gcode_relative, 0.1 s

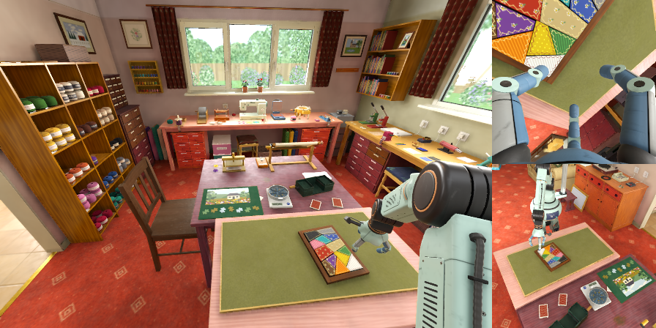R 493 -340 135, 24 -19 -95, 26 -93 25, 85, tips 0 -50 147, 44 25 147, -44 26 146. Base. Head -6 30. Camera 59 201 794, 86 -9 -50, -10 -99 0

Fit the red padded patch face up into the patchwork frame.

G91 G1 X-4.9 Y-17.2 Z3.5 A-1.4 B-1.6 C0.0 S85.8
